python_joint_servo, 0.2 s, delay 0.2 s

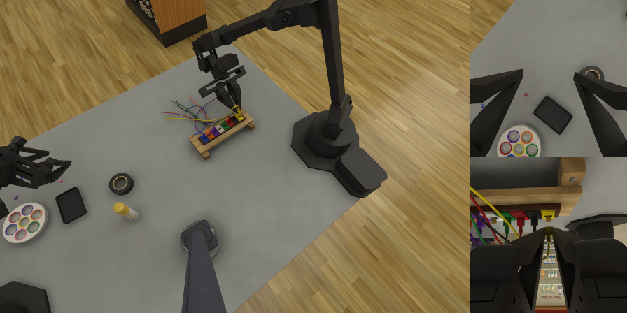R joints 29 27 100 21 105 -162, 269 -275 72, -82 -6 -57, 10 -100 -2, 9. L joints 40 -11 128 13 30 157, 336 207 128, 35 -44 -83, -80 -60 -2, 66. Camera -107 -33 647, 38 -24 -90, -53 -85 0
right.servo_j([0.506, 0.470, 1.746, 0.358, 1.825, -2.822])
right.gripper.move(0.009)
left.servo_j([0.702, -0.190, 2.235, 0.223, 0.521, 2.742])
left.gripper.move(0.066)

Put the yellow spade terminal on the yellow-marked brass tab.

right.servo_j([0.506, 0.474, 1.754, 0.357, 1.809, -2.827])
right.gripper.move(0.004)
